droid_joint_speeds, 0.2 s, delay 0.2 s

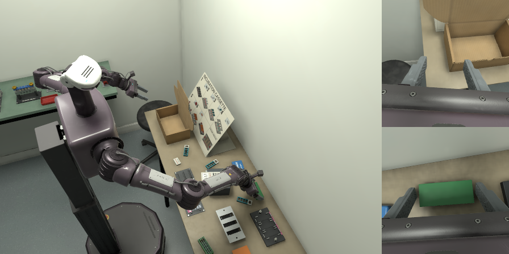R joints 65 41 -92 56 -30 -20 -71, 698 -366 886, 57 -13 -81, -22 -98 0, 99. L joints 105 124 -123 126 -31 1 -116, 410 400 1048, 72 -26 -64, -34 -94 0, 61. Torso joints 845. Base. Camera 42 -898 2236, 31 59 -75, 89 -46 0

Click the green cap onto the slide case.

[0.00, 0.00, 0.00, 0.00, 0.00, 0.00, 0.00, 0.29, 0.00, 0.00, 0.00, 0.00, 0.00, 0.00, 0.00, 0.44, 0.000, 0.000, 0.000, 0.00]
